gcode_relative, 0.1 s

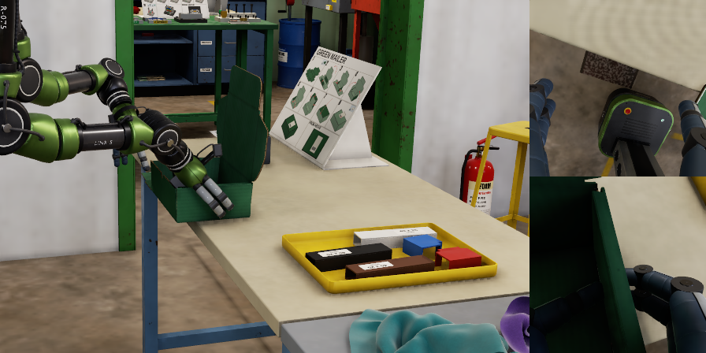R 504 -109 817, 62 -28 -73, -15 -96 23, 3, tips 0 -19 127, 12 1 131, -12 1 131. L 398 388 807, 14 -11 -98, 26 -95 15, 126, tips 0 75 146, 12 -74 147, -12 -74 147. Base. Camera -15 -1802 1384, 32 91 -26, 94 -33 3

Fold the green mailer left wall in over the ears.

T1 G91 G1 X0.0 Y0.0 Z0.0 A0.0 B0.0 C0.0 S0.0
T2 G91 G1 X0.2 Y-0.8 Z-7.2 A0.0 B0.0 C0.0 S125.8
